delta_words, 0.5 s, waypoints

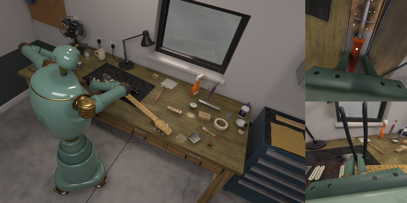R -169 1066 1305, 77 21 61, 64 -28 -71, 9. L -633 1203 1452, -1 100 1, -39 0 -92, 40. Base. Camera 1225, 8 69 72, 99 -12 0

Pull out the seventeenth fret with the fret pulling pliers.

R up 1 tipaway 0 close 9 L right 1 up 32 tipaway 0 open 3 B500500500
